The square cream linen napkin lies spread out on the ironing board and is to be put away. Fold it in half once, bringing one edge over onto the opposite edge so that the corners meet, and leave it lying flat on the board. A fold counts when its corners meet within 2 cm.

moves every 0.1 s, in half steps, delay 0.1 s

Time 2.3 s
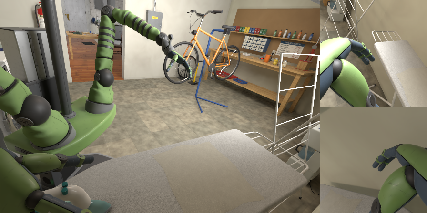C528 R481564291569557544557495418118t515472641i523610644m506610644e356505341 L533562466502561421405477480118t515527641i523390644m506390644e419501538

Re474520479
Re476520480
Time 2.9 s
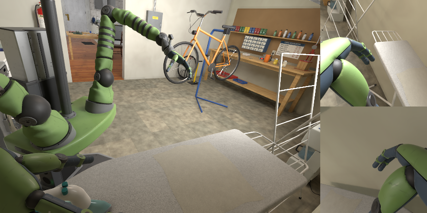C528 R481564291569557544557495418118t515472641i523610644m506610644e350510336 L533562466502561421405477480118t515527641i523390644m506390644e419501538

Re482520483
Rt500501500i500499500m500499500 Lt500499500i500501500m500501500
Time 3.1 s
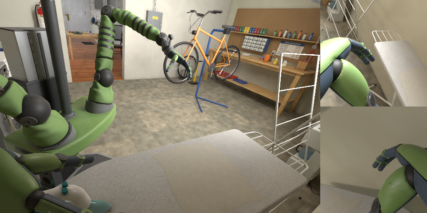C528 R481564291569557544557495418118t515472641i523610644m506610644e349512334 L533562466502561421405477480118t515527641i523390644m506390644e419501538

R503500513500500502500t500506502i500493500m500493500e491506496 L503500495500506498500t500494502i500507500m500507500
R507504529497502503500t500511502i500488500m500488500 L510502484503514495500t500489502i500512500m500512500
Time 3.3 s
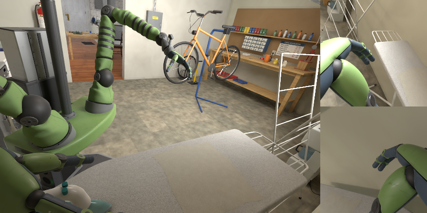C528 R481564291569557544557495418118t515475642i523608644m506608644e347513333 L533562466501561421404478481118t515525642i523392644m506392644e419501538

R513504553494504507500t500511504i500488500m500488500 L523506467504526491500t500489504i500512500m500512500
R519508571493504511500t500512500i500488500m500488500 L530510454507534487500t500488500i500512500m500512500
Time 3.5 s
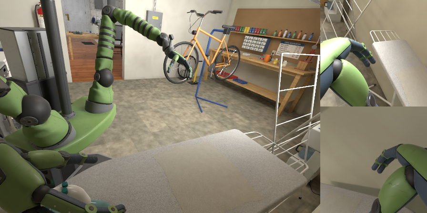C528 R482565293569558543556495418104t515481643i523600644m506601644e347513333 L533562465499562421403479485104t515519643i523400644m506399644e421501537

R525510589493506513500t500509499i500488500m500488500 L539512444508540485500i500512500m500512500
R528514600492506515500t500506498i500488500m500488500 L540514438508542485500t500495498i500512500m500512500
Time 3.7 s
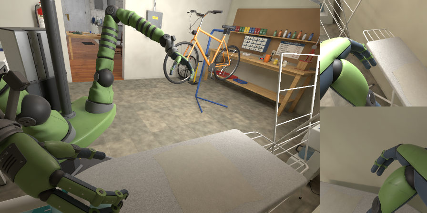C528 R483565299567561541555494417089t515489645i523593644m506593644e348511337 L536563461493564423402483494089t515511645i523407644m506407644e426500536

R528516600493506513500t500507501i500488500m500488500 L540516438506540485500t500494500i500512500m500512500
R526516593495504511500i500488500m500488500e535460565 L538516441505536487500t500491499i500512500m500512500
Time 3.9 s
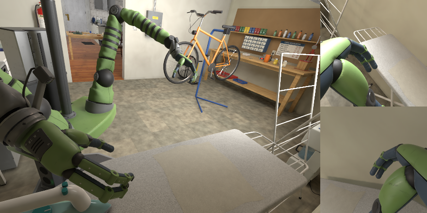C528 R486567309565566537553495416077t515491646i523583644m506583644e353504347 L540565454485566427401487509079t515511645i523417644m506417644e437498528

R524514586496502509500i500490500m500489500e533468558 L534514447505532487500t500491500i500510500m500510500
R521512580496502509500t500506499i500495500m500495500e531472557 L529514450505530489500t500492501i500505500m500505500
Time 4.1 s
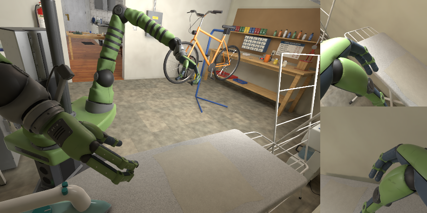C528 R488569315564568536553495415067t515495645i523577644m506577644e354502349 L542566451481568429402490516066t515504644i523423644m506423644e440498525

R518512575496502509500t500505500i500497500m500497500e534472560 L528514454504526491500t500489501i500503500m500503500
R519512573496502507500t500509501i500499500e536474563 L525514457504526491500t500498501i500502500
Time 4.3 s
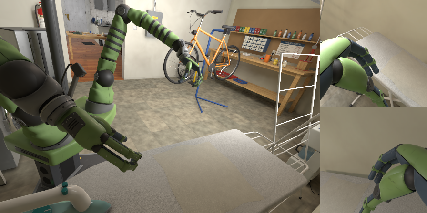C528 R490570323562570534552495415059t515499645i523573644m506573644e358499357 L545568446477570433404493526056t515497645i523427644m506426644e448498518

R517512570496502507500t500501500i500498500e537474565 L525514457504524491500t500488503i499510498m500506499
R518514568496504507500t500512502i499491498m500495499e539476568 L525516457504524491500t500496500i500499500m500501500
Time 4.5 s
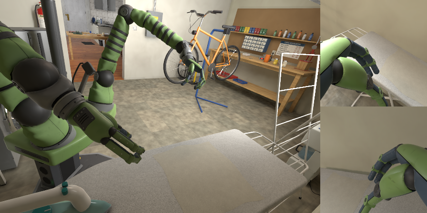C528 R491571328561572533552495414054t515503646i523572644m506573644e361496362 L547569443474572435406495533050t515494647i523431643m506429643e452498513

R518516568496504507500t500503500i500501500m500501500e540478570 L526518455504524491500t500492500i500503499m500502499
R519518571496504507500t500504500i500503500m500501500e543482575 L525520457504524491500t500501499i501495501m500497501
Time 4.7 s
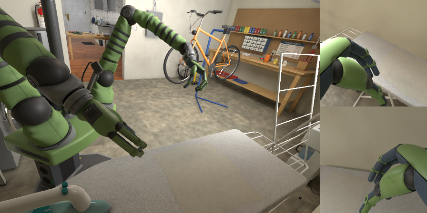C528 R492573334560574531551495414046t515509646i523568643m506570643e364494368 L550571439471573438408497540045t515490646i523430643m506430643e457499509

R520520575496502507500e547484584 L526522453504526491500
R523522580496502509500e551488593 L530524448504528491500
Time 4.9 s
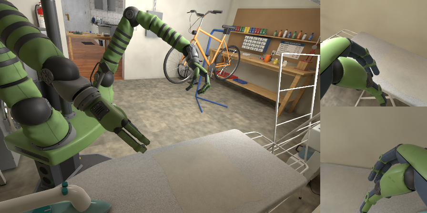C528 R494574338559575530550495413049t515508646i523572643m506572643e366494371 L551572436469575441410498544046t515489646i523429643m506428644e459500507

R524528586496504509500e556490603 L533530442505532489500i500499500
R527536596495504511500e564496615 L537538435505536487500
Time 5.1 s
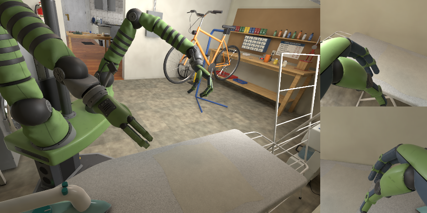C528 R496577346557577528549495413048t515509646i523572643m506572643e372492383 L555575431466577446416500554049t515491646i523428644m506427644e467503501

R530544600493504513500e568504622 L539546429506540485500
R532550603493504513500e571514625 L541554426508542485500
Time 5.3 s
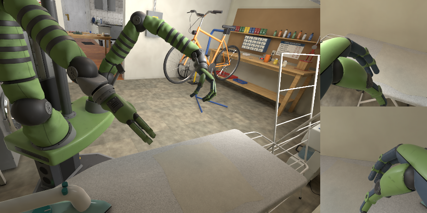C528 R498580354555580526548495412048t515509646i523572643m506572643e377492394 L558579426463579451422503563049t515491646i523428644m506427644e474507495

R531556599492506515500e570522623 L540560423508542485500
R529562590493506513500e570528615 L539566425508542485500
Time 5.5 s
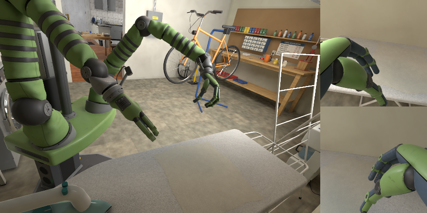C528 R501585363552582523547495412048t515509646i523572643m506572643e383494405 L562584420461582458431504572049t515491646i523428644m506427644e481512489

R527564579493506513500e569532604 L536568431508540485500
R525562566495504511500e563534586 L530568438506538485500
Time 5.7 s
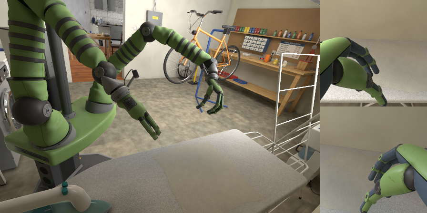C528 R503591369549585520545495411048t515509646i523572643m506572643e389496414 L565590414459584465440504580049t515491646i523428644m506427644e488519483

R520556551495504511500e555532568 L523562448505532487500
R513546536e545526549 L518550461504526491500
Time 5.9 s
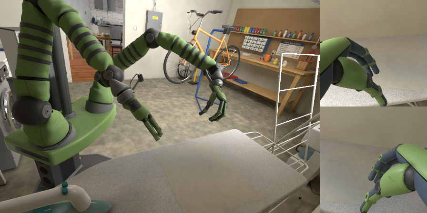C528 R505595373547586518544495411048t515509646i523572643m506572643e391498418 L567595411459586470447505585049t515491646i523428644m506427644e491522481

R511534523497502505500e533518533 L511536472504518493500
R505518512e520510518 L506520485
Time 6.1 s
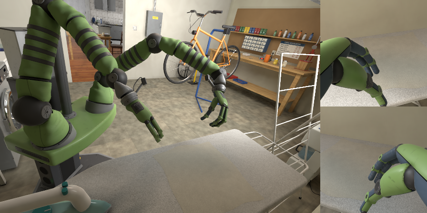C528 R506599376545588517544495410048t515509646i523572643m506572643e395500423 L569599408459588474454505589049t515491646i523428644m506427644e495527477

R501508504500500502500e511504505 L500508492500504498500
hold
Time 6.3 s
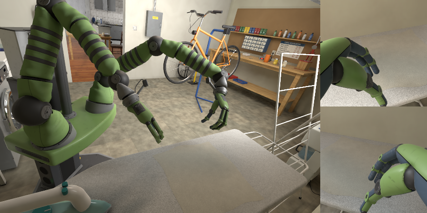C528 R507601377545588516543494410048t515509646i523572643m506572643e397502425 L569601407460588476457505590049t515491646i523428644m506427644e497530475

hold
hold
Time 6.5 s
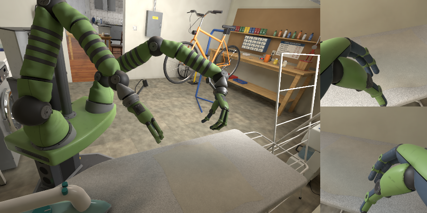C528 R507601377544588516544495410048t515509646i523572643m506572643e398502425 L569601406460588476457505590049t515491646i523428644m506427644e497531475

hold
hold
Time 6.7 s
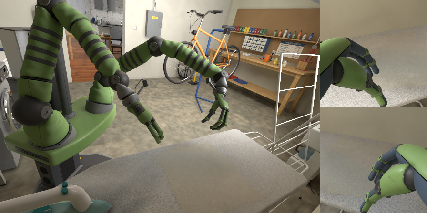C528 R507601377544588516544495410048t515509646i523572643m506572643e398502425 L569601406460588476457505590049t515491646i523428644m506427644e497531475

hold
R496496501 L496496501
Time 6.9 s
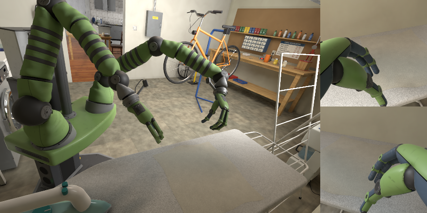C528 R507601377544588516544495410048t515509646i523572643m506572643e398502425 L569601406460588476457505590049t515491646i523428644m506427644e497531475

hold
hold
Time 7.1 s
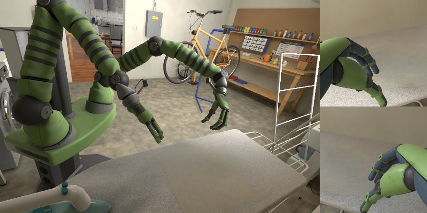C528 R506601377544588516544495410048t515509646i523572643m506572643e397502425 L569601407459588476457505590049t515491646i523428644m506427644e497531475

hold
R509510488 L504510484
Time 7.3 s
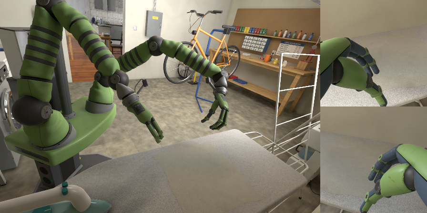C528 R506601377544588516544495410048t515509646i523572643m506572643e397502425 L569601407460588476457505590049t515491646i523428644m506427644e497530475

R520524476500502500500 L510524469
R532542465 L514542452500502500500
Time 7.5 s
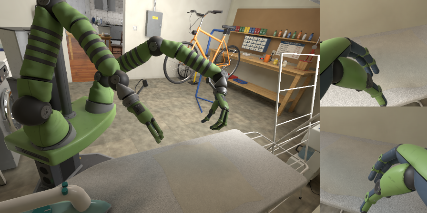C528 R507601377544588516544495410048t515509646i523572643m506572643e398502425 L569601406460588476457505590049t515491646i523428644m506427644e497531475

R537556460 L517556449
R534566463 L514566452500502500500
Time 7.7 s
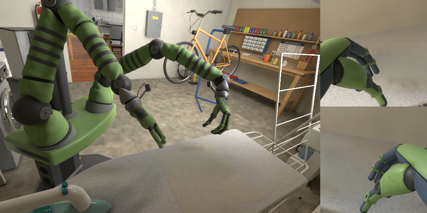C528 R510605374544588516543495410048t515509646i523572643m506572643e403502424 L571605402459588476457505590049t515491646i523428644m506427644e499534472

R528570470 L512572460
R518564480 L507564473
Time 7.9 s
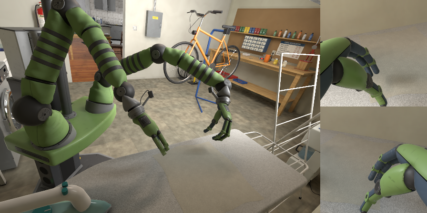C528 R514613370544588516543495410048t515509646i523572643m506572643e415504422 L573613397459588476458505590049t515491646i523428644m506427644e503541468

R509554488 L504552483
R503538495 L500536492
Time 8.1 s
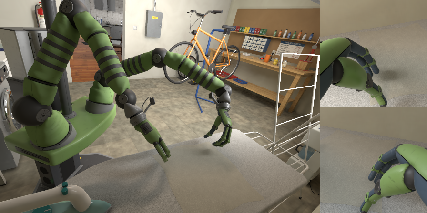C528 R515618369544588516543495410048t515509646i523572643m506572643e421506421 L573618395459588476458505590049t515491646i523428644m506427644e504544467

R500526498 L499526496
R499514498 L498514500
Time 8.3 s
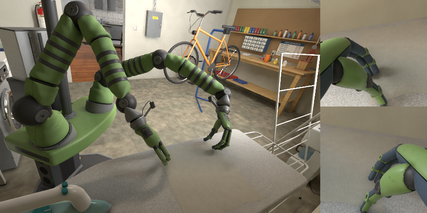C528 R516620368544588516543495410048t515509646i523572643m506572643e423507422 L574620395459588476458505591049t515491646i523428644m506427644e505546467

R498508500 L498508501
Rt499500500m500501501 L498506501
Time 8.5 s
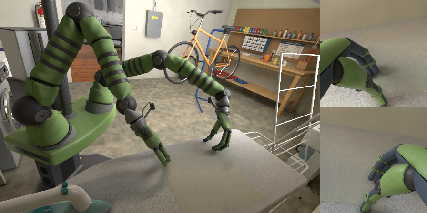C528 R516621368545588516543495410048t516509646i523572643m506572643e424507422 L574621394459588476458505591049t515491646i523428644m506428644e505546467

R498506500502502500500 L498506501502500500500
hold
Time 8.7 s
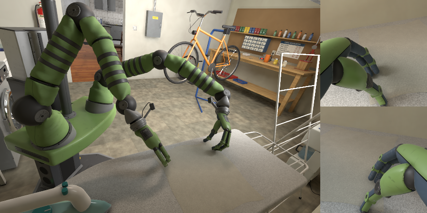C528 R516621368545588516543495410049t516508646i523572643m506572643e424507422 L574621394459588476458505591049t515491646i523428644m506428644e505546467

Rt499501500 Lt499500500
Lm500499500
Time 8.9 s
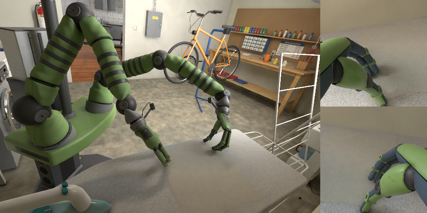C528 R516621368545588516542495409049t515508646i523572643m507572643e424507422 L574621394459588476458505591049t515491646i523428644m506428644e505546467

Rt499501500m499502502
R498504500t499505500i500496500m500496501 L498506500t499495500i500505500m500505500
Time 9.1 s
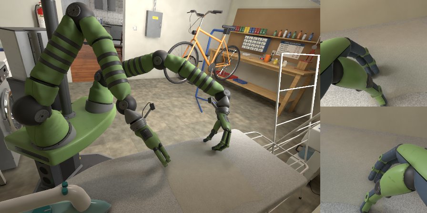C528 R516621368545588516542495409049t515508646i523572643m507572643e424507422 L574621394459588476458505591049t515491646i523428644m506427643e505546467

R499504496 L501504496m500504500
R501504494t500505500i500496500 L501504494i500505500m500504500
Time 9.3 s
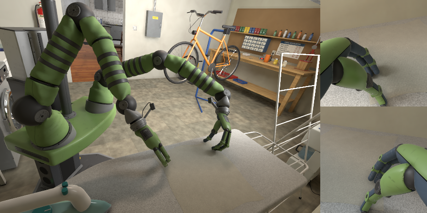C528 R516621368545588516542495409043t515512646i523569643m507570643e424507422 L574621394459588476458505591043t515488646i523431644m507429643e505547467

R502504492t500505500i500496500m499496500 L502504492t500495500i500505500m499504500
R502504492t499505500i500496500m499496500 L501504494t500495500i500505500m499504501
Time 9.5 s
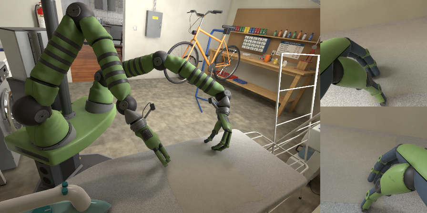C528 R516621368545588516542495409039t515514646i523568643m507568643e424507421 L574621394459588476458505591040t515487646i523433644m507431643e505547466

R502504492t499505500i500496500m499496501 L502504492t499495500i500505500m500504501
R500504492t499505500i500496500m500497501 L501504494t499495500i500505500m500504501
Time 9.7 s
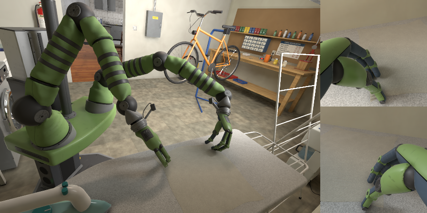C528 R516621367545588516542495409034t515517647i523565643m506566642e425507421 L574621393459588476458505591033t516483647i523437644m506434643e505548466

R500504492t500505500i500496500m500497501 L501504494t499495500i500505500m500504501
R500504492t500505500i500496500m500497501 L501504494t500495500i500505500m499504501
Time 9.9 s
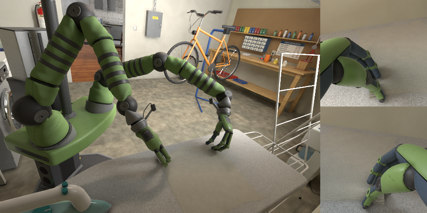C528 R517621366545588516542495409028t515519647i523562643m506563642e425507420 L575621392459588476458505591027t515481647i523440644m507437643e506548465

R500504492t499505500i500496501m500497502 L501504494t500495500i500505500m499504501
R500502492t499505500i500496501m500498502 L501504494t500495500i500505500m500504501
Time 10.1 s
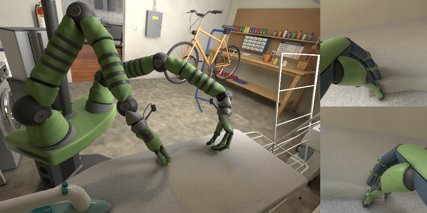C528 R517621365545588516542495409022t515522647i523559644m506560642e426507419 L575621391459588476458505591020t515477647i523444644m506441643e506549465

R500502492t499505500i500495500m500497502 L501504494t500495500i500505500m500504501
R500502492t500505500i500494500m500497502 L501502494t500495500i500505500m500504501
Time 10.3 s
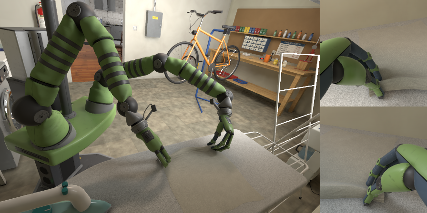C528 R517621365545588516542495409017t515525647i523556644m507557642e426507418 L575621391459588476458505591013t515474647i523447644m506444643e506550464

R500502492t500505499i500494499m500497501 L501502494t500496500i500506500m500504501
R500502492i500494499m500497501 L501502496t500496500i500506500m500504501
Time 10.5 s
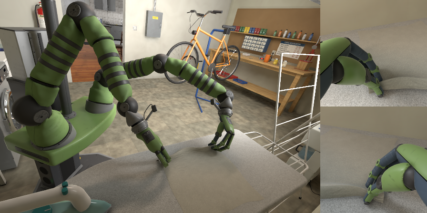C528 R518621364545588516542495409012t515527647i523553644m507555643e426507418 L576621390459588476458505591009t515472647i524450644m506446643e506550464

R502502492t500505500i500495500m500497501 L501504496t500496499i500506499m500505500
R500502494t500505499i500496500m500497501 L499504496i499507499m500505500
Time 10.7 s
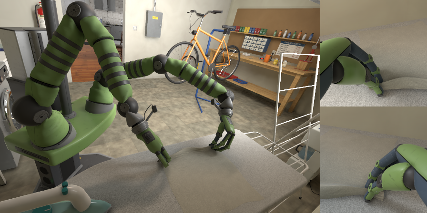C528 R518621364545588516542495409005t515531646i523549643m507552642e427507417 L576620390459588476458505591006t515471647i524452645m507449644e506551464

R499502496t500505499i500495500m500497501 L499504496t499500500i499503499m500505500
Ri500495500m500497502 Lt500501500i499502499m500505500
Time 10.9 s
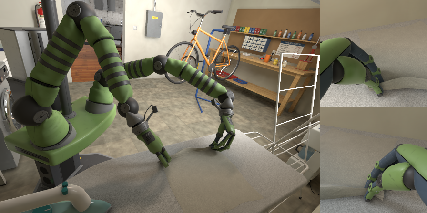C528 R518621363545588516542495409002t515532646i523548644m507550642e427507417 L576621389459588476458505591003t515470646i524454645m507452643e506551463

Rt500499500i500498499 Lm499505500
R498504500t501515499i497490495m499498499 Lm499505500
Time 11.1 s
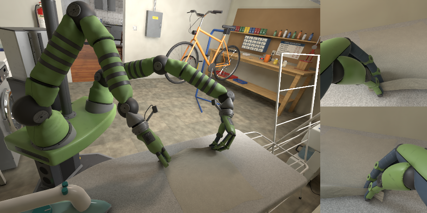C528 R518621363545588516542495409001t515532646i524547645m507548643e427506416 L576620389459588476458505591003t515472646i524454645m506454644e506552463

Rt502532495i495482490m499493496 Li499502499m499500500
Rt504545490i493475486m499489494 Lt501484499i497510495m500504497
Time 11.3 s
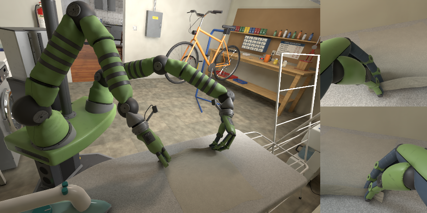C528 R518621363545588516542495409000t515533646i524546644m506548642e427507416 L576620389459588476458505591003t515472646i524454645m506455644e506552463

Lt502468496i495519490m500509495
Rt505543490i492477487 Lt503456492i493525486m499513493
